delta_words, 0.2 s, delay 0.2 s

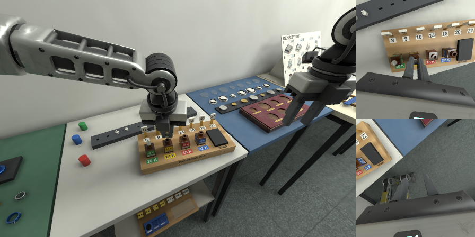R 308 238 287, 0 100 0, 100 0 4, 40. L -33 310 312, 1 97 22, 100 0 -6, 11. Base. Camera 1240, 0 63 78, 100 0 0

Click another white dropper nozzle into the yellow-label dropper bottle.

R right 0 L left 1 down 3 away 1 tipaway 0 close 11 B500500500
